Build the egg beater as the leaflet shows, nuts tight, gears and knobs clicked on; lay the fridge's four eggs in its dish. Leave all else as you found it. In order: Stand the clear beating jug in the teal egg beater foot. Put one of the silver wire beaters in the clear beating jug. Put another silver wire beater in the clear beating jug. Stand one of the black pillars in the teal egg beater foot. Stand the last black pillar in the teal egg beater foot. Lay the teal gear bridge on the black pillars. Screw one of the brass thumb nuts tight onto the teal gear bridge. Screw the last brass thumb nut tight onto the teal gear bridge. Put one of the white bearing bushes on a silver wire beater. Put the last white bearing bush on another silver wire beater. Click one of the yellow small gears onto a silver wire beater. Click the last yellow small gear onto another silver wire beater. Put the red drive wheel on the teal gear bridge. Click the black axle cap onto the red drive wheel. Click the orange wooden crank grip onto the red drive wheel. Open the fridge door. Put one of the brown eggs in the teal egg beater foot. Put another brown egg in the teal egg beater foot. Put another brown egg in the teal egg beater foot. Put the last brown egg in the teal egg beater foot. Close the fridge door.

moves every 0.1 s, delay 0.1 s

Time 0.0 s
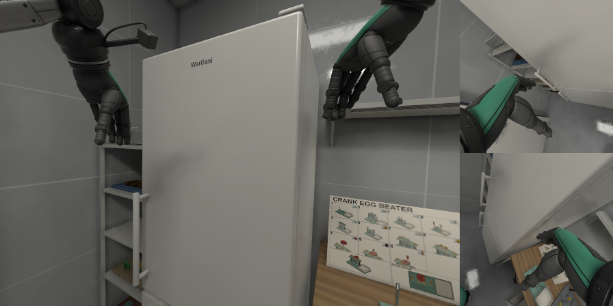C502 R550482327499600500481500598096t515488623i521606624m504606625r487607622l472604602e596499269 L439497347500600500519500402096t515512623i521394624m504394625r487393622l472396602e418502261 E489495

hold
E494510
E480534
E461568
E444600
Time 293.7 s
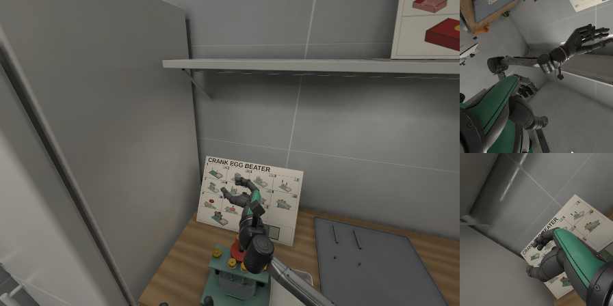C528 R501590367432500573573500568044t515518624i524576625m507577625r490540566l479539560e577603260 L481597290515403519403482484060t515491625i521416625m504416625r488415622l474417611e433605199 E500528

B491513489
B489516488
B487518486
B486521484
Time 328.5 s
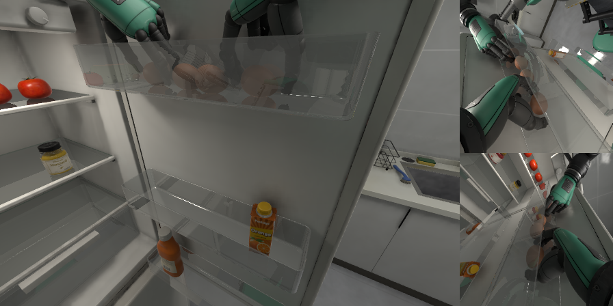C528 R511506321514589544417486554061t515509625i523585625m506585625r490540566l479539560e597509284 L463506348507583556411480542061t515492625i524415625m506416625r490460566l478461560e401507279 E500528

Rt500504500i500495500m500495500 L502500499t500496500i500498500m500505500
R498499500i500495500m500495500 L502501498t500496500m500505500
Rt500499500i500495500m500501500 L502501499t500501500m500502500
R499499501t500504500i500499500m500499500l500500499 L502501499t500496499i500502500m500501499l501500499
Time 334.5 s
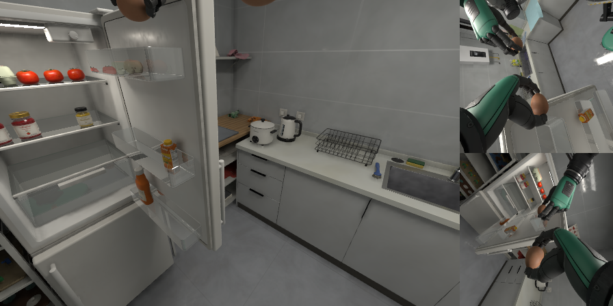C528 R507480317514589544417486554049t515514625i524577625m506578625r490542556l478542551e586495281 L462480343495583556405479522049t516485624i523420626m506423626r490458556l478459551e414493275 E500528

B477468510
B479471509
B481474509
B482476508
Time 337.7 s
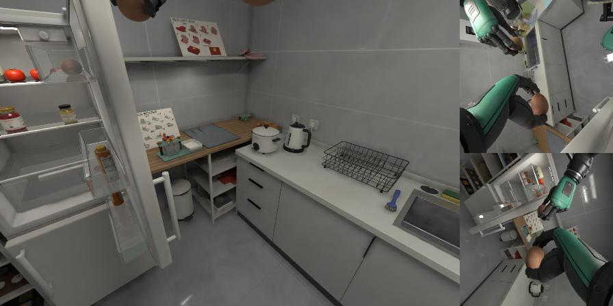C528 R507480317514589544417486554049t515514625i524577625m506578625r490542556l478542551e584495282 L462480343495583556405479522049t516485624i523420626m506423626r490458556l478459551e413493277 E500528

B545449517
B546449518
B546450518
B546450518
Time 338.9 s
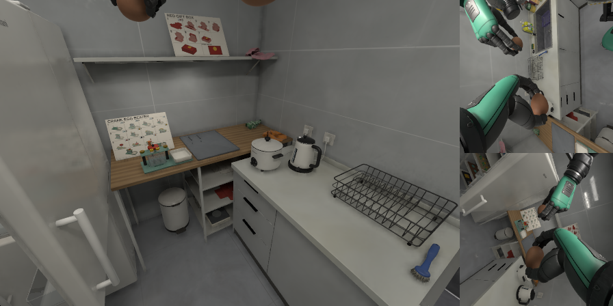C528 R507480317514589544417486554049t515514625i524577625m506578625r490542556l478542551e584495281 L462480343495583556405479522049t516485624i523420626m506423626r490458556l478459551e412493276 E500528

B535461514
B533463513
B531466512
Rt499513499r500501499l500500499 B529468511
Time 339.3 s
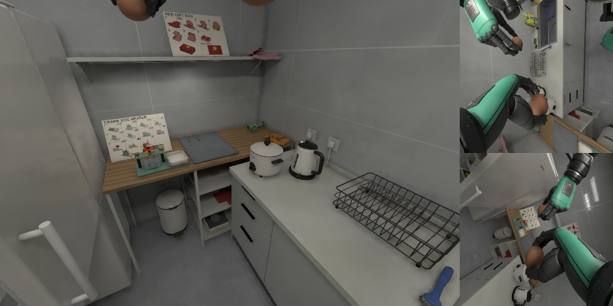C528 R507480317514589544417486554049t515514625i524577625m506578625r490542556l478542551e584495281 L462480343495583556405479522049t515486624i523420625m506423625r490457556l478459551e412493276 E500528

B526471510
B523474509
B520478507
Lt501488499i499503500 B518480506
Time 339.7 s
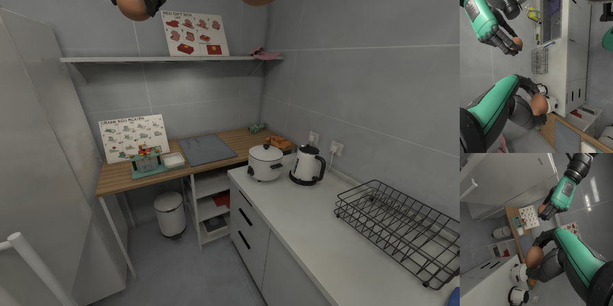C528 R507480317514589543417486554049t514514625i524577625m506578625r490543555l478542551e584495281 L462480343495583556405479522049t515486624i523421625m506423625r490457556l478459551e412493276 E500528

B515483506
B512487505
Rt501513498 B508491503
B505494502
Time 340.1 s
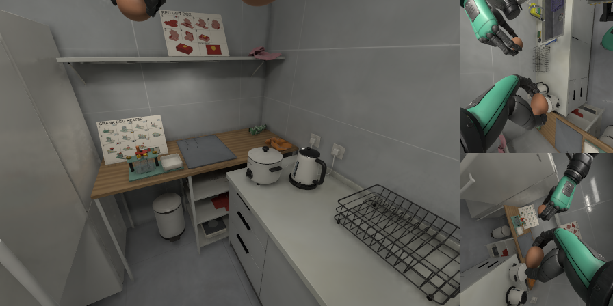C528 R507480317514589543417486554049t514514625i524577625m506578625r490543555l478542551e584495281 L462480343495583556405479522049t515485624i523420625m506423625r490457556l478459551e412493276 E500528

hold
hold
hold
hold
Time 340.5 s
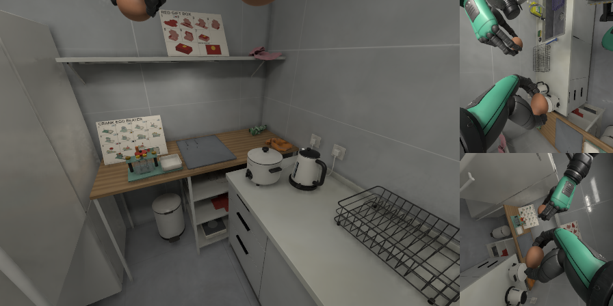C528 R507480317514589543417486554049t514514624i524577625m506578625r490543555l478542551e584495281 L462480343495583556405479522049t515485624i523420625m506423625r490457556l478459551e412493276 E500528

hold
Rt502513499
hold
hold
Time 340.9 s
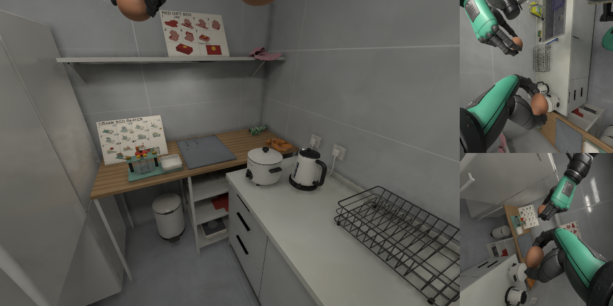C528 R507480317514589544417486554049t514514624i524577625m506578625r490543555l478542551e584495281 L462480343495583556405479522049t515485624i523420625m506423625r490457556l478459551e413493276 E500528

hold
hold
R499513503498498497500
R498529508496497495500 L502501500500499501500
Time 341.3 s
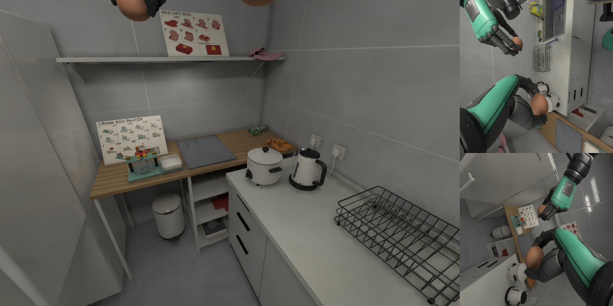C528 R507480317514589544417486554049t515514625i524577625m506578625r490543555l478542551e584495282 L462480343495583556405479522049t515485624i523420625m506423625r490457556l478459551e413493276 E500528

R497547514494495492500 L513509501503494505500
R497558517492492491500 L525519502505488510500
R498564517490490491500e508528514 L528533503506481512500
R499565516489490493500 L526545505505475511500
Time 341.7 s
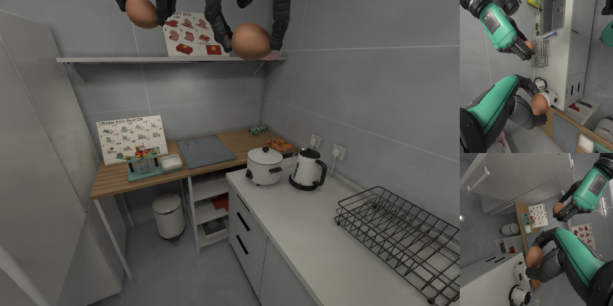C528 R506497322520590538412499548049t515514625i524577625m506578625r490543555l478542551e586503287 L467483343484580558405472513049t515485624i523420625m506423625r490457556l478459551e413493276 E500528

R498565515489489495500 L519555506504472508500e498500499
R497566515489489497500 L512560506503472505500e499501500
R497566515489489499500 L505563505502473502500e498504502
R496566515488488501500 L503565503502474500500e499506505
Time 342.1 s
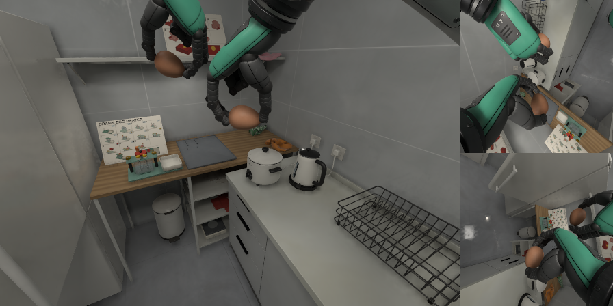C528 R505525328523594527407513533049t515514625i524577625m506578625r490543555l478542551e589516292 L473505345453573550412460475049t515485624i523420625m506423625r490457556l478459551e412493276 E500528

R496565516489489503500 L502565500502475499500e500506507
R497565516490490506500 L502564498502476498500e502506508
R498565515490491508500 L501563495503477497500e503507509
R498565515491492509500 L501562492504478496500e504508510
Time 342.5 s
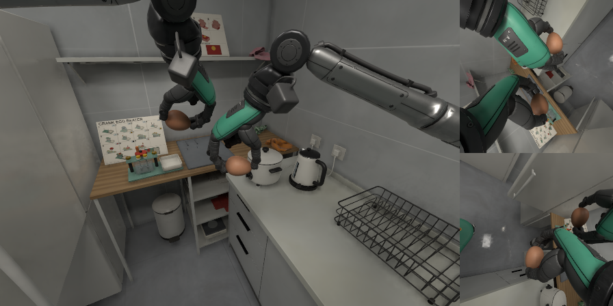C528 R504553334516598514402514516049t515514625i524577625m506578625r490543555l478542551e592532294 L474532345438572532426461444049t515485624i523420625m506423625r490457556l478459551e412495278 E500528

R498565515493495510500 L501561490504479495500e505509511
R498566515495497511500 L501560488504480494500e507510512
R500566515496499512500 L502558486504481494500t499489499i500504500e508511513
R501566514497500512500 L503555485505481493500e509513514
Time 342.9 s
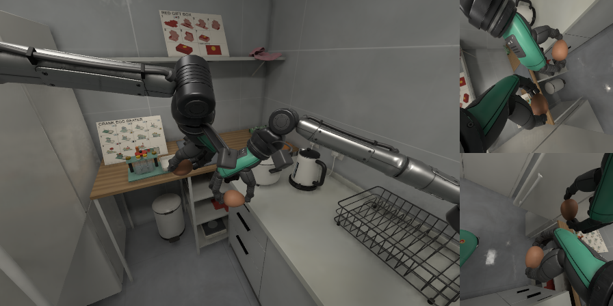C528 R502577339503600505400503507049t515514625i524577625m506578625r490543555l478542551e593549293 L474555342435574518442468425049t515485624i523420625m506423625r490457556l478459551e414499283 E500528

R503565512499502511500 L504553483506482492500e510513514
R504563510500504511500 L505552482506482491500e511514514
R505552508501505509500 L507548481507483489500
R505539505501505506500 L509546481507484488500
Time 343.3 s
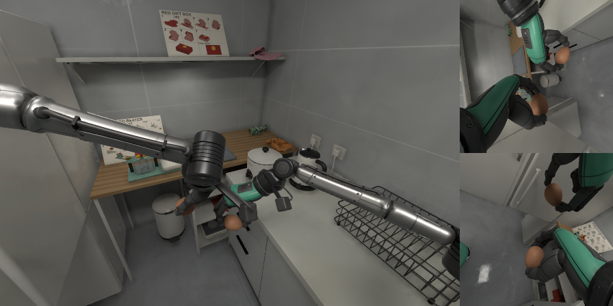C528 R502608345485599501402485509049t515514625i524577625m506578625r490543555l478542551e594564288 L476581334441580506464481409049t514486624i523420625m506423625r490457556l478459551e418504288 E500528

R502520503 L512543481508485487500
L514541482508485486500
R499499500 L519537483509485484500e516524515
L523534486510485481500e518525514
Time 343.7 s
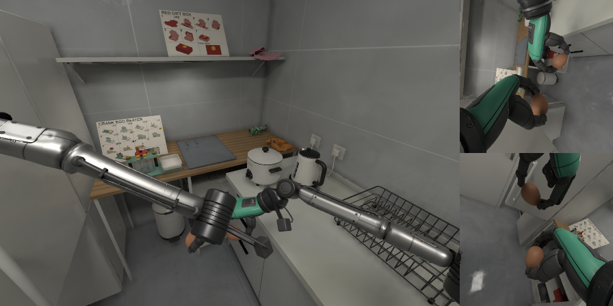C528 R503618347479598502403479513049t515514625i524577625m506578625r490543555l478542551e594570286 L480598327453588504481494402049t514486624i523421625m506423625r490457556l478459551e423513295 E500528

L530529489511487479500t501488499
L535524493512488477500
L536516497511491478500
L531509500509494482500e515520506
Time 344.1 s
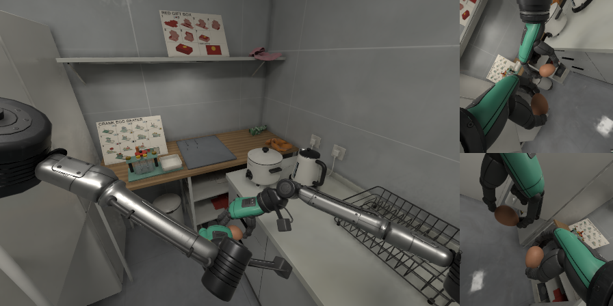C528 R503618347480598503403480513049t515514625i524577625m506578625r490543555l478542551e594570286 L494613322481597513504513401049t515485624i523420625m506423625r490457556l478459551e431525301 E500528

L519504501506497489500e510509503
L507501500
hold
R500499500
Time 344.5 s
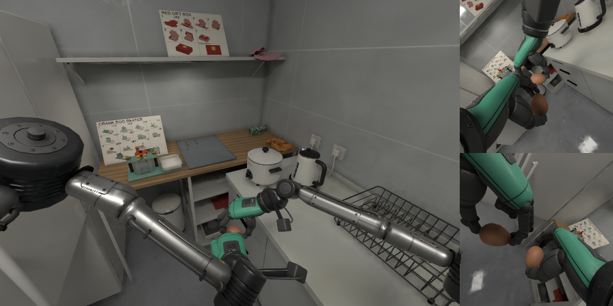C528 R503618347480598502403480513049t515514625i524577625m506578625r490543555l478542551e594570286 L503616322497598521512521403049t515485625i523420625m506423625r490457556l478459551e436531302 E500528

hold
hold
B502501502
B507505508
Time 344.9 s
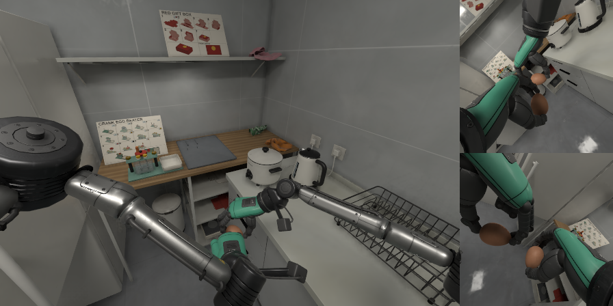C528 R503618347480598503403480513049t515514625i524577625m506578625r490543555l478542551e594570286 L503616322497598521512521403049t515485625i523420625m506423625r490457556l478459551e436530302 E500528

B515511516
R498501502500500500500 B523516524
B529521530
B533524535
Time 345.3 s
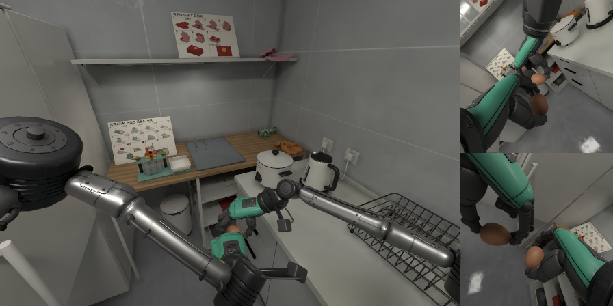C527 R503618348479598503403479513049t515514625i524577625m506578625r490543555l478542551e593570287 L503615323497598521512522403049t515485625i523420625m506423625r490457556l478459551e434531304 E500528

B536526538
B536526539
B534525537
B529522533
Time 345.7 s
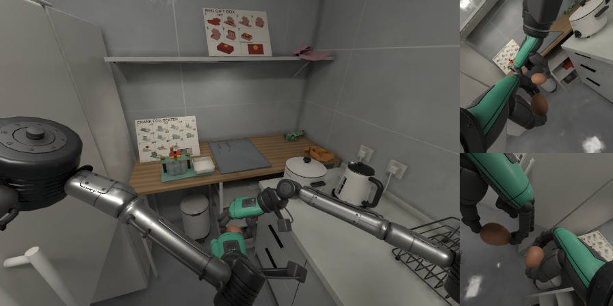C528 R503618347479598503403479513049t515514625i524577625m506578625r490543555l478542551e597570282 L503616322497598521512521403049t515485625i523420625m506423625r490457556l478459551e438530301 E500528

Lt502488498 B524518526
B518513519
B510507511
B504502504
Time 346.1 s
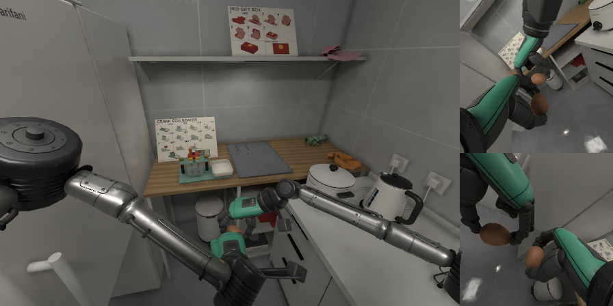C528 R503619347480598502403480513049t515514625i524577625m506578625r490543555l478542551e595570285 L504616322498598520512521403048t516485624i523420625m506423625r490457556l478459551e436530301 E500528

B502500500
B504499500
B507500500
Lt500489499 B511500501
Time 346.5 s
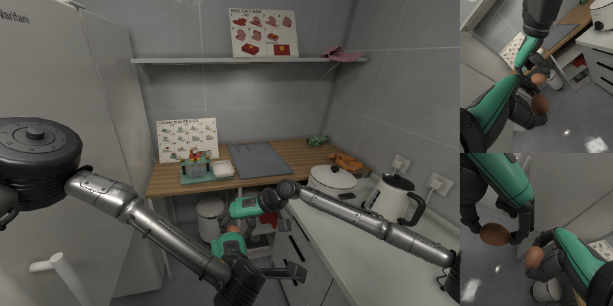C527 R503618348479598503403479513049t515514625i524577625m506578625r490543555l478542551e594570286 L503615323497598521512521403048t516485624i523420625m506423625r490457556l478459551e435531303 E500528

B514500501
B516500502
B518500501
B520500502
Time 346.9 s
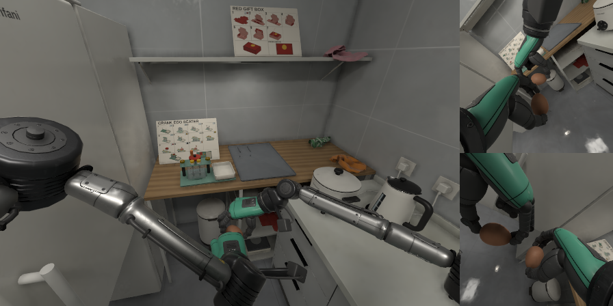C528 R503618347480598503403479513049t515514625i524577625m506578625r490543555l478542551e595570285 L503616322497598521512521403049t516485624i523420625m506423625r490457556l478459551e436530302 E500528

B523499502
B525500502
B527500502
B529500503
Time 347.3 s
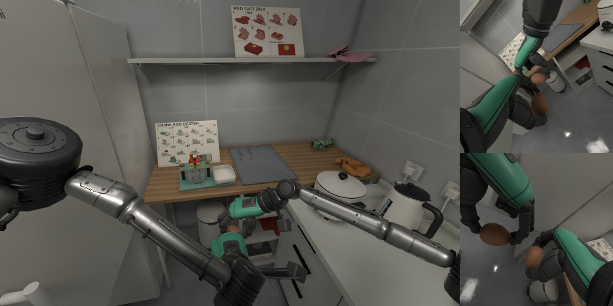C528 R503618348479598503403479513049t515514625i524577625m506578625r490543555l478542551e594570286 L503615323497598521512521403049t516485624i523420625m506423625r490457556l478459551e435530303 E500528

Lt499488499 B532499503
B534499503
B535500503
B536500503
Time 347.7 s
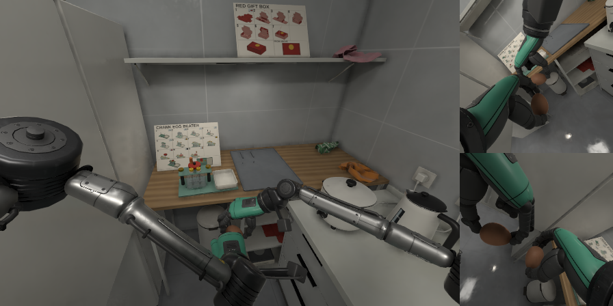C528 R503618347480598503403479513049t515514625i524577625m506578625r490543555l478542551e595570286 L503616323497598521512521403049t515485624i523420625m506423625r490457556l478459551e436530303 E500528

B538500503
B539499504
B540499504
B542499504
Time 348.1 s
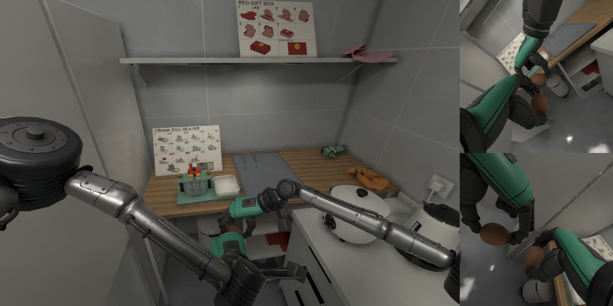C528 R503618347480598503403479513049t515514625i524577625m506578625r490543555l478542551e595570283 L503616322497598521512521403049t515485625i523420625m506423625r490457556l478459551e436530300 E500528

B543500503
B543500504
B544500504
B544499504
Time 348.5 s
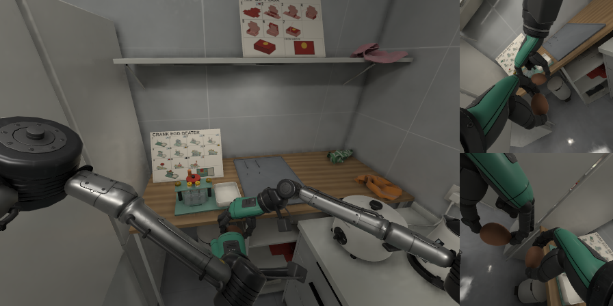C528 R503618347479598503403479513049t515514625i524577625m506578625r490543555l478542551e594570283 L503616322497598521512521403049t515485625i523420625m506423625r490457556l478459551e435530300 E500528

Rt500513498 B544499504
B544499504
B545500504
B545500504
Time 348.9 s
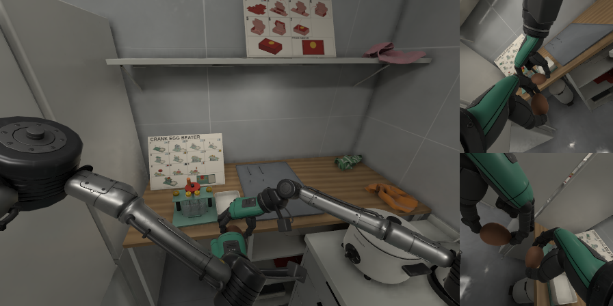C528 R503618347479598503403479513049t515514624i524577625m506578625r490543555l478542551e594570283 L503616322497598521512521403049t515485625i523420625m506423625r490457556l478459551e435530300 E500528

B544500504
B543499504
B542499503
B542499503
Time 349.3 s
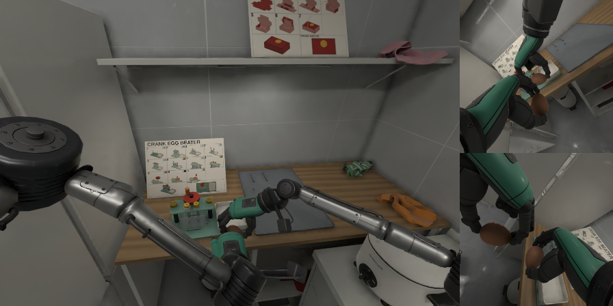C528 R503618347480598503403479513049t515514624i524577625m506578625r490543555l478542551e595570285 L503616322497598521512521403049t515485625i523420625m506423625r490457556l478459551e436530302 E500528

B541500504
B540500504
B538500503
B537499503
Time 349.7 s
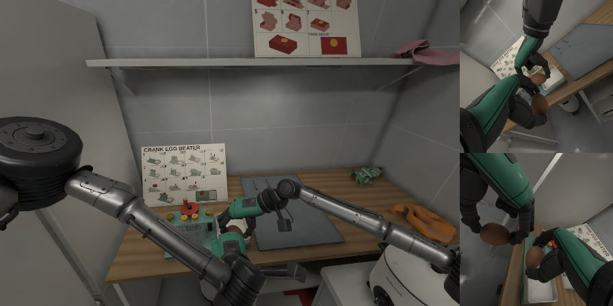C528 R503618347479598503403479513049t515514624i524577625m506578625r490543555l478542551e594570283 L503616322497598521512521403049t515485625i523420625m506423625r490457556l478459551e435530300 E500528

B535499503
B533500503
B531500503
B530500503
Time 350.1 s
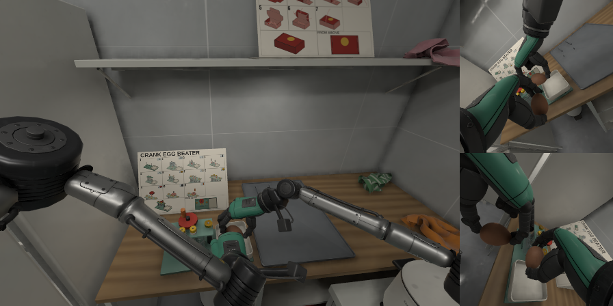C528 R503618347479598503403479513049t515514624i524577625m506578625r490543555l478542551e594570285 L503616322497598521512521403049t515485625i523420625m506423625r490457556l478459551e435530302 E500528

B528499503
B525500502
B523500502
B521500501
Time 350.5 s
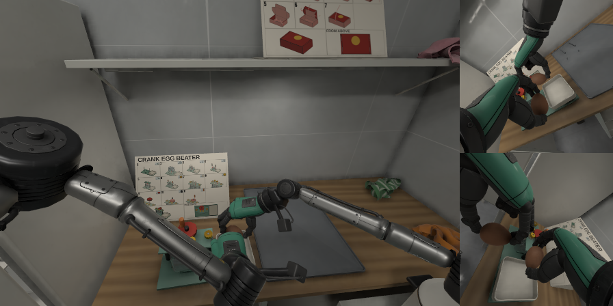C528 R503618347479598503403479513049t515514624i524577625m506578625r490543555l478542551e595570284 L503616322497598521512521403049t515485625i523420625m506423625r490457556l478459551e436530301 E500528

B518499502
B515499502
B513500501
B511500500
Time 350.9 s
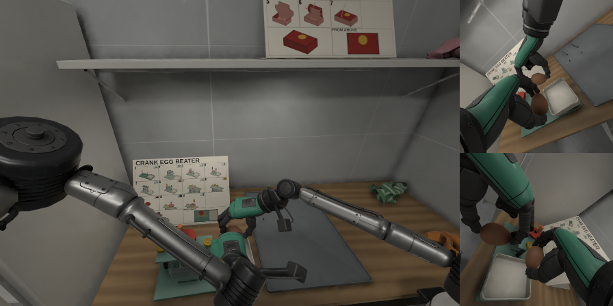C528 R503618347479598503403479513049t515514624i524577625m506578625r490543555l478542551e595570284 L503616322497598521512521403049t515485625i523420625m506423625r490457556l478459551e435530301 E500528

B508500501
B505500501
Lt501488498
hold
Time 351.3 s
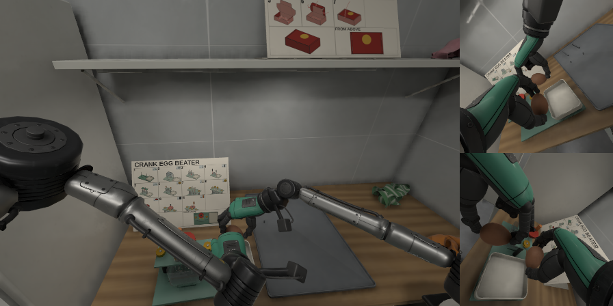C528 R503618347479598503403479513049t515514624i524577625m506578625r490543555l478542551e595570285 L503616322497598521512521403049t515485625i523420625m506423625r490457556l478459551e435530302 E500528

hold
hold
hold
hold
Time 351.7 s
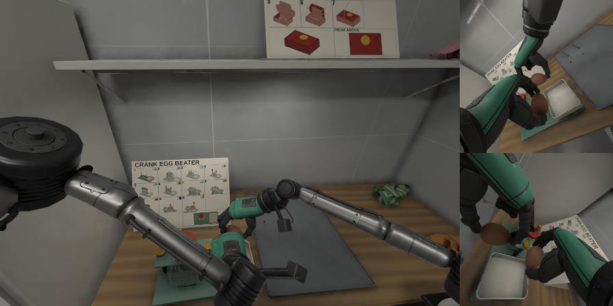C528 R503618347479598503403479513049t515514624i524577625m506578625r490543555l478542551e594570286 L503616323497598521512521403048t515485624i523420625m506423625r490457556l478459551e435530303 E500528

R498510508500500504500
R495521516501500508500
R493532522502500511500
R493538523502500512500
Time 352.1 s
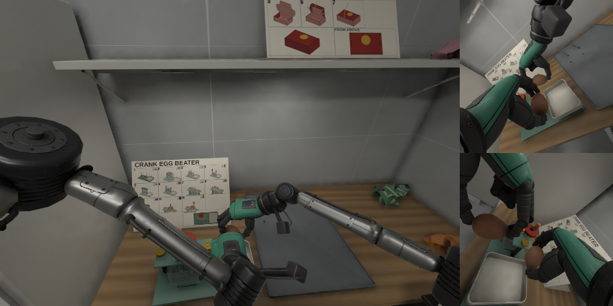C528 R501624352472596503405472513049t515514624i524577625m506578625r490543555l478542551e592573286 L503616322497598521512521403048t515485624i523420625m506423625r490457556l478459551e435530302 E500528

R495543516502500509500
R497543508
R499540503
R500535500
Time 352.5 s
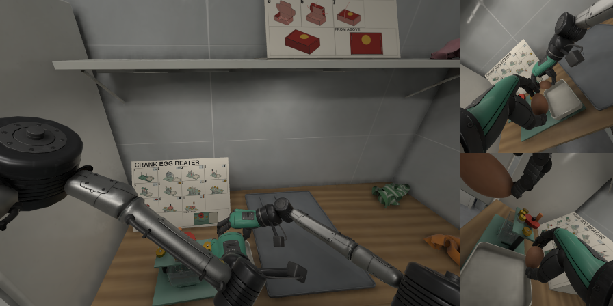C528 R499641358462593505408462512049t515514624i524577625m506578625r490543555l478542551e579583285 L503616322497598521512521403048t515485624i523420625m506423625r490457556l478459551e436530302 E500528

R500530499
R500526499
R500519500
R500513500t501510499i499496500m500495499
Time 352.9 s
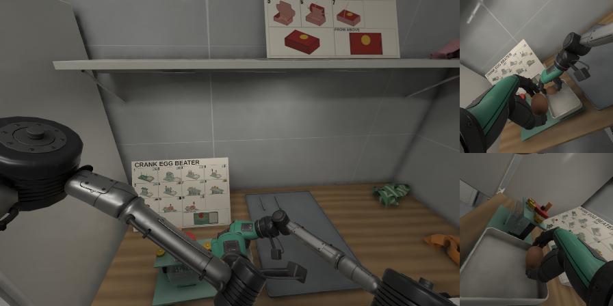C528 R499653358462593505408462512049t515514624i524577625m506578625r490543555l478542551e571587285 L503616322497598521512521403048t515485624i523420625m506423625r490457556l478459551e435530302 E500528

R500506500t500503500i500499500m500498500
Rt500499500i500501500m500501500
Rt500498500m500501500
R501502500t500497500i500501500m500502500
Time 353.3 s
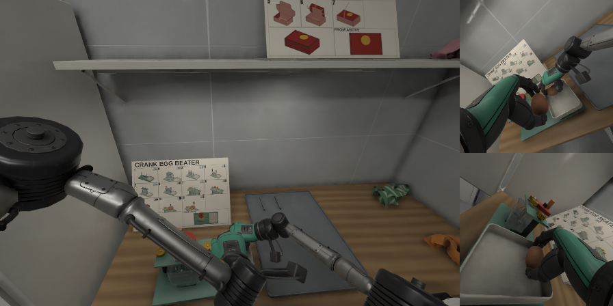C528 R499655358463593505408462512051t515513624i524579626m506580626r490543555l478542551e568588285 L503616322497598521512521403048t515485624i523420625m506423625r490457556l478459551e435530303 E500528

Rt500496500i500502500m500502500
Rt500494500i500504500m500504500
Rt500493500i500504500
Rt499492500i500502500
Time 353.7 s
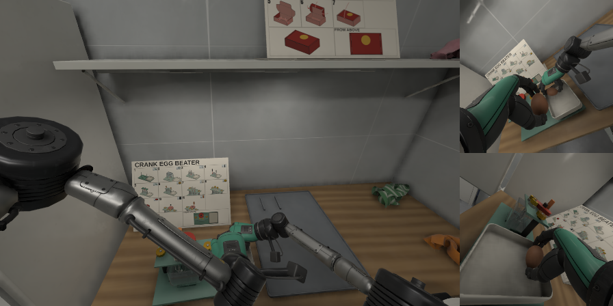C528 R499655358463593505408462512055t515513624i524582626m506583626r490543555l478542551e568588285 L503616322497598521512521403048t515485624i523420625m506423625r490457556l478459551e436530302 E500528

Rt499491500
Rt499490500
Rm500499500
Rt499490500
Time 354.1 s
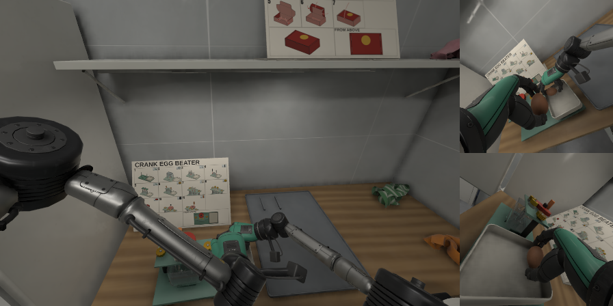C528 R499655358463593505408462512057t515511624i524583626m506584626r490543555l478542551e568588285 L503616322497598521512521403048t515485624i523420625m506423625r490457556l478459551e436530303 E500528

Rt500490500
R502501500t500490500
R503493500t499490499e510496501
R502483500
R501472500t500500499m500501500r500499502l500499501
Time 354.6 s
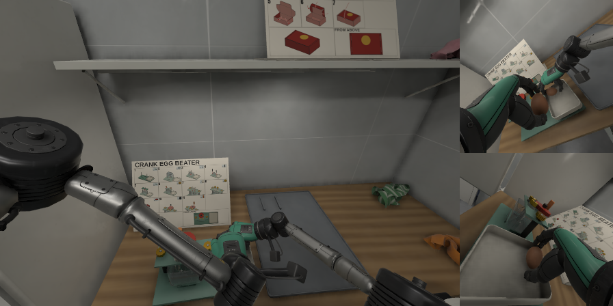C528 R499654358463593505408463512065t515504625i524583626m506583626r490543555l478542551e570587285 L503616322497598521512521403048t515485624i523420625m506423625r490457556l478459551e436530302 E500528

R501465499t501507501r500499504l500499503
R504457499t501508501r500498507l501498506
R509452498r500500505
R523457496499500500500t500503500r500500502l501500502e534482496
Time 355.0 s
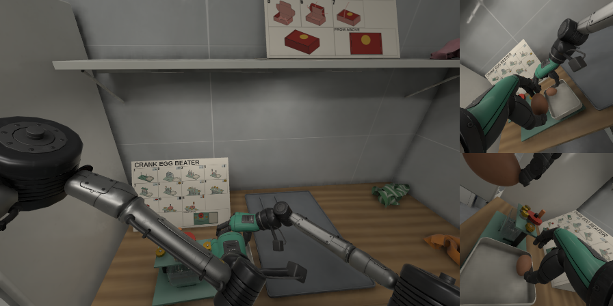C528 R500641358463593505408463512062t515506625i524583626m506584626r490541560l478540554e579584285 L503616322497598521512521403048t515485624i523420625m506423625r490457556l478459551e435530302 E500528

R538467493r500500502l500500502 L501500501
R548475491 L504505509501501500500e498510501
R551479490r500500502 L507511519502502500500e499519501
R551481491r500500502l501500502e531488481 L509517529503502500500e498527501
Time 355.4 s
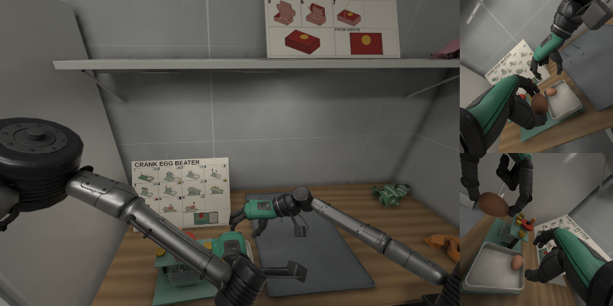C528 R511627356463593505408463512059t515509625i524583626m506584626r490541563l478539557e594577281 L504616323497598521512521403048t515485624i523420625m506423625r490457556l478459551e435532302 E500528

R550483491e528486481 L510522535504503500500e500533500
R544479493r500499501 L511519539504503500500e501533499
R536489492r500499501 L511525537504503500500e503535498
R521494496 L510521533504503500500e502535496
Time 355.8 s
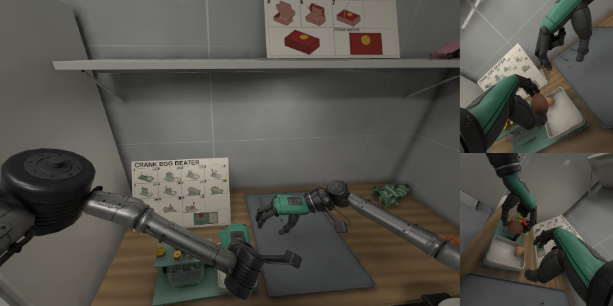C528 R534618352463593505408463512059t515510625i524583626m506584626r490541565l479539559e606572273 L508625338497597525508526404048t515485624i523420625m506423625r490457556l478459551e435544303 E500528

L509517529504503500500e501531495
R500499500 L506512523e502522496
L504509516502501499500
L503504508
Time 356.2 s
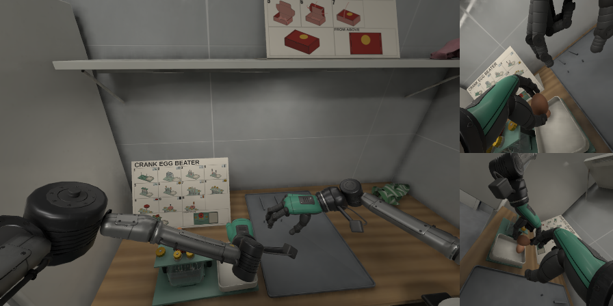C528 R539616351463593505408463512059t515510625i524583626m506584626r490540566l479539559e609570271 L512632350498596529505529405048t515485624i523420625m506423625r490457556l478459551e437556301 E500528

hold
hold
hold
hold
